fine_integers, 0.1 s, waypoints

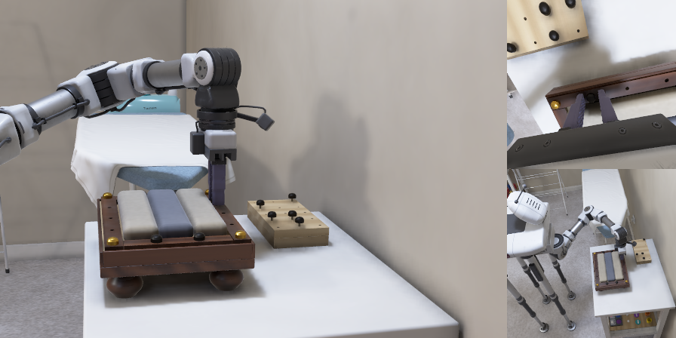R 675 -70 98, 0 0 -100, 0 -100 0, 26. Base. Camera 464 -1185 384, 24 95 -20, 97 -24 2
67518,-6994,9786,31415,10,64,2567,0,0,0

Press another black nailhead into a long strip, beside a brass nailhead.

67541,-6997,9784,31408,1,35,2571,-11,2,1
